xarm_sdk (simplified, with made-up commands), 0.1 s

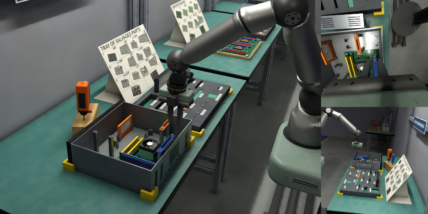R 476 213 150, 0 0 -100, -100 3 0, 21. Base. Camera 92 1221 800, 35 -80 -49, -91 -42 3
arm.set_servo_cartesian([475.8, 213.2, 150.4, -180.0, -0.2, -91.5])
arm.set_gripper_position(161)
base.move(0.0, 0.0, 0.0)

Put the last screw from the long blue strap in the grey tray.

arm.set_servo_cartesian([476.0, 226.8, 138.8, -179.9, 0.1, -91.5])
